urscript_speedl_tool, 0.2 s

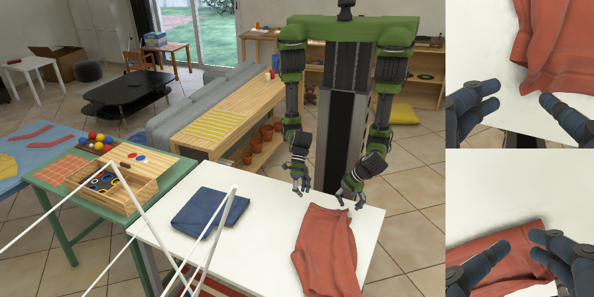R 266 970 1172, 18 98 -11, 65 -3 76, 19, tips 0 -19 146, 12 17 147, -12 18 147. L 460 1015 1116, 0 100 0, -94 0 35, 42, tips 0 30 146, 12 -29 147, -12 -29 147. Base. Camera 1852, -5 52 85, 100 9 0

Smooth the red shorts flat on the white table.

speedl(in_tool([0.000, 0.000, 0.000, 0.00, 0.00, 0.00]), a=5) # right
rq_move(215) # right
set_thumb([0.000, 0.000, 0.000]) # right
set_index([0.000, 0.000, 0.000]) # right
set_middle([0.000, 0.000, 0.000]) # right
speedl(in_tool([0.000, 0.005, 0.025, 0.00, 0.00, 0.00]), a=5) # left
rq_move(170) # left
set_thumb([0.000, 0.000, 0.000]) # left
set_index([0.000, 0.000, 0.000]) # left
set_middle([0.000, 0.000, 0.000]) # left
set_base([0.000, 0.000, 0.00])
